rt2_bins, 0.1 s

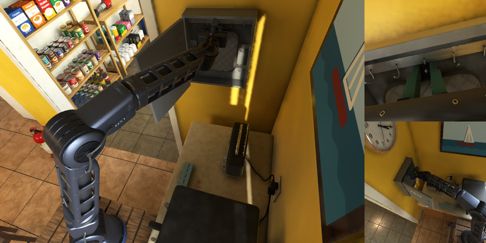R 957 -449 591, 100 -1 -2, -1 -100 1, 17. Camera 101 -623 1031, 57 28 -77, 31 -94 -12

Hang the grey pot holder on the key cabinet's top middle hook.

0 128 128 128 128 128 128 161
